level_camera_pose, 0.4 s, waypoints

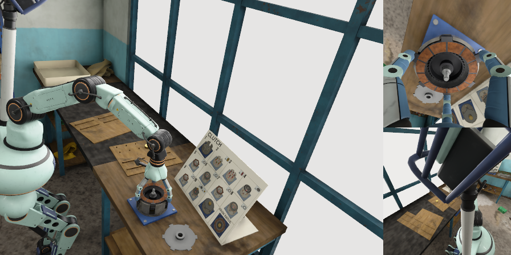R -35 838 939, 0 100 0, 82 0 57, 133, tips 0 -75 147, 64 37 148, -65 37 147. Base. Camera 922, 7 48 88, 99 -15 0
R491710485500600500582500557133t500500500i500500500m500500500 B500500500

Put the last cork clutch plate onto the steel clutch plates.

R491713485500600499582500557118t500511502i485492503m513491503
